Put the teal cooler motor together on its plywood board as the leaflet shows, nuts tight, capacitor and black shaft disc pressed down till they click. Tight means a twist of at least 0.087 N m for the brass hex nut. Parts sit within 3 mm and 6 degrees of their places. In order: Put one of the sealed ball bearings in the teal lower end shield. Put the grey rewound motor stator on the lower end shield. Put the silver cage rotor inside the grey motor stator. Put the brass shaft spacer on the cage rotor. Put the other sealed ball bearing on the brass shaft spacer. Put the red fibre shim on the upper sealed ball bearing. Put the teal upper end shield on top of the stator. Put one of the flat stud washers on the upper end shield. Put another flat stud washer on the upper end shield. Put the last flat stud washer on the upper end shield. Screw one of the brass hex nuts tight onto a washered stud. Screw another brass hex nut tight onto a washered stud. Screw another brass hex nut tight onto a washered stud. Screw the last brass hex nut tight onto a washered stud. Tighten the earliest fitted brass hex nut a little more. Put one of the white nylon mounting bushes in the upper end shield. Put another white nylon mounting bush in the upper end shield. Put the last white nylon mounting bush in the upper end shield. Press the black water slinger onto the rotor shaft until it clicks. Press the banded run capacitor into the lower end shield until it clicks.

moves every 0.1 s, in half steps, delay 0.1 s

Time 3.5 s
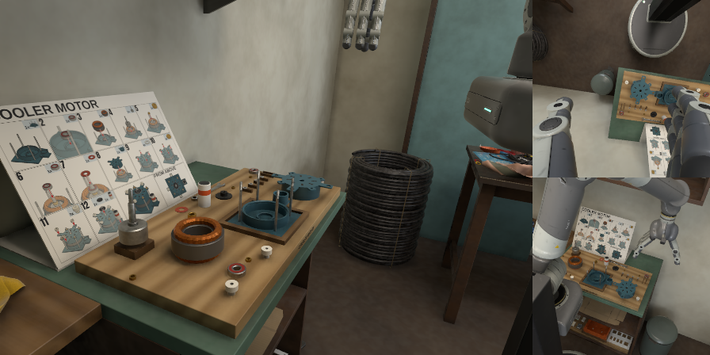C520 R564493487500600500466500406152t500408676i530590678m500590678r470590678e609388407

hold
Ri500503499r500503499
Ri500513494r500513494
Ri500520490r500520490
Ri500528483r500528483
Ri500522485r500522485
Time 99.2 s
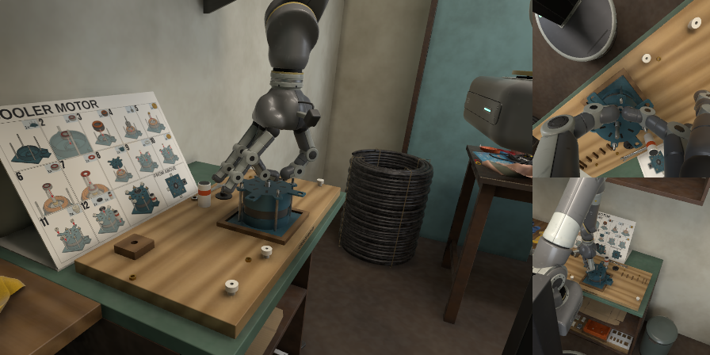C520 R511562410500600500408500460002t500485658i530616664m500511660r470616665e559406417

hold
hold
R497510500
R497520500
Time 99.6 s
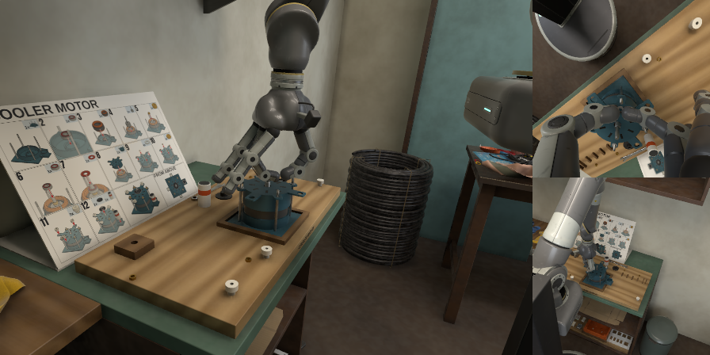C520 R511562410500600500408500460002t500485658i530615664m500511660r470616664e559406416

R497528500
R498530501
R500526500
R500518500
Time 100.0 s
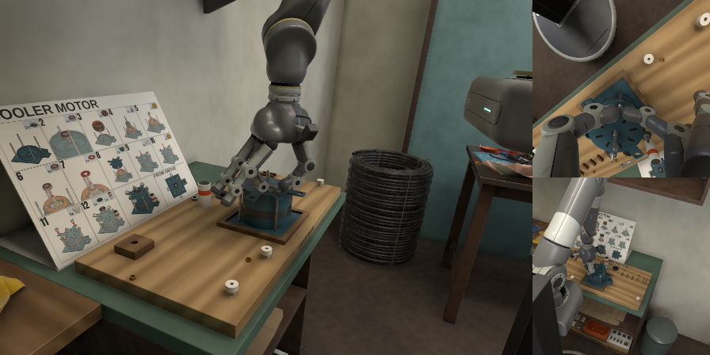C520 R510568410500600500408500460002t500485658i530615664m500511660r470616664e554410417

R500510500
hold
hold
hold
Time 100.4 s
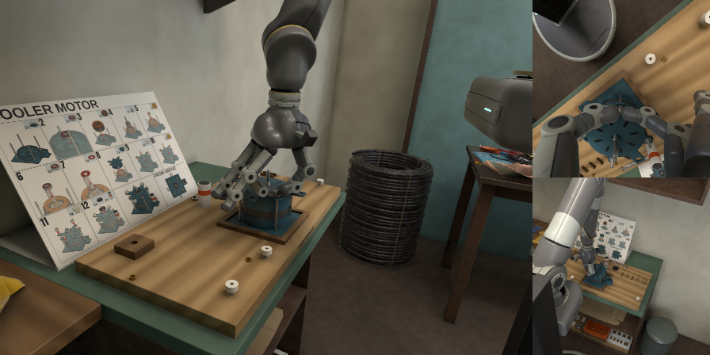C520 R510570410500600500408500460002t500485658i530615664m500511660r470616664e552412417

Rr500502499
Rt500501500m500500501r500501500
Rt500498500m500502500
Rt500497500m500503500
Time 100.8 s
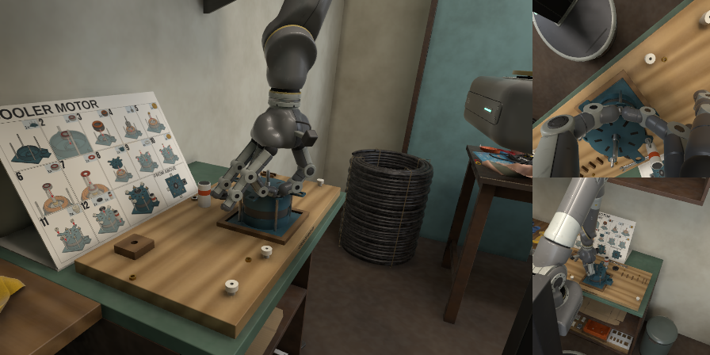C520 R510570410500600500408500460003t500485658i530615664m500511660r470617663e552411417

Rt500496500m500504500r500499501
Rm500503500
Rt500498500
Ri500504497m500502500r500504497
R502492499i500507495r500506495
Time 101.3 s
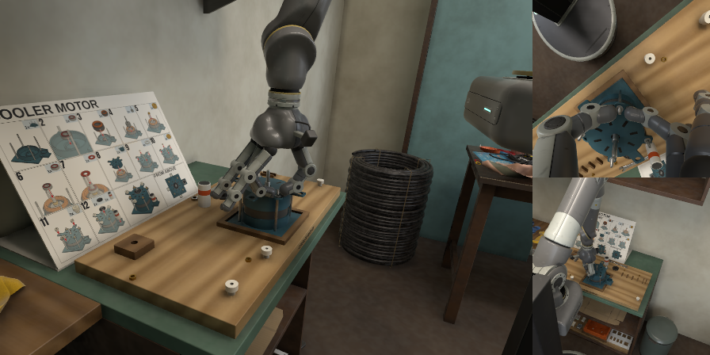C520 R510570410500600500408500460010t500481658i530615664m500515660r470616664e552412417

R500480500i500507494r500506494
R498474494500492500500i500505496r500505495
R492474481500480500500i500503497r500504496
R482484464500460500500i500502498
